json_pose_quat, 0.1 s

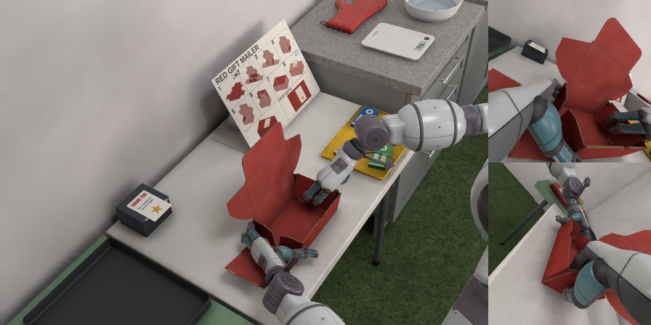R 605 -95 41, 39 3 -92, 19 97 11, 22, tips 20 37 153, 30 78 153, 6 80 153. L 612 92 38, 5 -89 -44, -100 -6 1, 119, tips 20 42 132, 30 -156 134, 6 -150 140. Base. Camera 22 942 1338, 46 -55 -69, -81 -58 -8
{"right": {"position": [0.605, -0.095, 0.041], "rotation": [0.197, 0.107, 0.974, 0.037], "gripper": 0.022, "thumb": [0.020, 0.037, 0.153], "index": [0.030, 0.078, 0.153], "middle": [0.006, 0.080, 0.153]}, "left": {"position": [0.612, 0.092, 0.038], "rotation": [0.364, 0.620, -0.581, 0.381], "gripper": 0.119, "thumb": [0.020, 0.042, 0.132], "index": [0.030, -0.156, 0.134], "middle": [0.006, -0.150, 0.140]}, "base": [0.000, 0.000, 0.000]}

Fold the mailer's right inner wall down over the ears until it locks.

{"right": {"position": [0.605, -0.095, 0.039], "rotation": [0.195, 0.107, 0.974, 0.033], "gripper": 0.007, "thumb": [0.023, 0.070, 0.140], "index": [0.030, 0.059, 0.146], "middle": [0.006, 0.071, 0.150]}, "left": {"position": [0.613, 0.096, 0.040], "rotation": [0.362, 0.621, -0.580, 0.382], "thumb": [0.021, 0.035, 0.137], "index": [0.030, -0.150, 0.137], "middle": [0.006, -0.145, 0.143]}}
